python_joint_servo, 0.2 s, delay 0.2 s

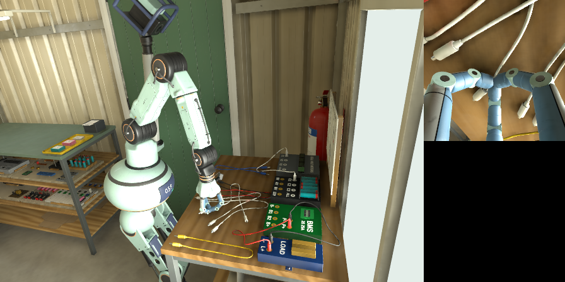R joints 21 31 127 7 18 17, 344 -143 4, -1 0 -100, 70 -72 -1, 0, tips 0 -9 132, 7 2 133, -4 2 133. Torso joints 299. Base. Camera 714 -1019 711, -33 86 -39, 94 32 -9
arm.servo_j([0.375, 0.536, 2.208, 0.129, 0.307, 0.305])
arm.gripper.move(0.000)
arm.move_thumb(0.000, -0.009, 0.132)
arm.move_index(0.007, 0.002, 0.133)
arm.move_middle(-0.004, 0.002, 0.133)
torso.move(0.299)
base.move(0.000, 0.000, 0.000)

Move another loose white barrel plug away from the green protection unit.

arm.gripper.move(0.007)
arm.move_thumb(0.000, -0.015, 0.133)
arm.move_index(0.011, 0.007, 0.131)
arm.move_middle(-0.011, 0.007, 0.132)
